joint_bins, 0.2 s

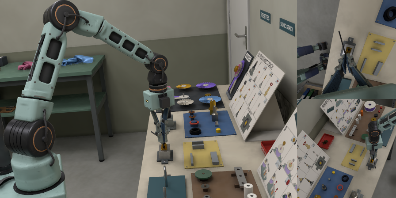R joints -44 27 -30 106 17 52 85, 467 163 80, -1 0 -100, 98 19 -1, 3. Torso joints 273. Base. Camera 130 -1048 646, 23 92 -31, 96 -27 -10

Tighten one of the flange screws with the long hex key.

117 133 111 126 141 132 202 0 128 128 128 128
